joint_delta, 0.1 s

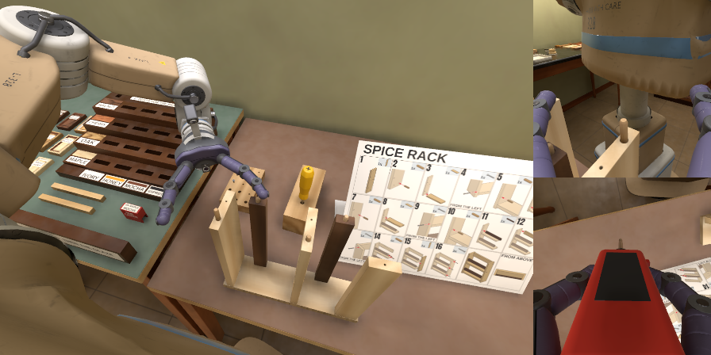R joints 127 39 -104 121 -84 28 80, 330 -261 294, 0 0 -100, 0 100 0, 34, tips 0 -27 145, 0 24 146. L joints 97 48 -122 89 -70 95 83, 240 223 312, -65 -76 2, -76 65 1, 126, tips 0 74 146, 0 -74 147. Torso joints 529. Base. Camera 88 41 617, 57 35 -74, 52 -86 0

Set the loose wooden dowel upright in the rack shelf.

R501500500500499501499485t500539481i500448463 L512500511503488481505492t500488500i500512500
